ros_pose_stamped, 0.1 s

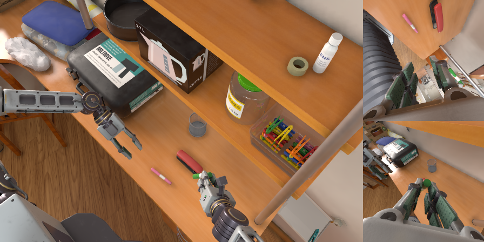R 507 -10 1102, 38 66 -65, 56 -72 -41, 16. L 429 289 993, 9 -81 -58, 94 -11 31, 40. Camera 224 -195 2095, 33 35 -87, 72 -70 -1
right_pose: {position: {x: 0.5075, y: -0.0102, z: 1.1017}, orientation: {x: -0.882, y: -0.216, z: -0.287, w: 0.304}}
right_gripper: {position: 0.0162}
left_pose: {position: {x: 0.4293, y: 0.2886, z: 0.9933}, orientation: {x: 0.708, y: 0.536, z: -0.235, w: 0.395}}
left_gripper: {position: 0.0403}

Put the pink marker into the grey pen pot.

right_pose: {position: {x: 0.5054, y: -0.0116, z: 1.0524}, orientation: {x: -0.861, y: -0.318, z: -0.307, w: 0.251}}
right_gripper: {position: 0.0088}
left_pose: {position: {x: 0.4416, y: 0.2803, z: 0.9335}, orientation: {x: 0.666, y: 0.576, z: -0.265, w: 0.392}}
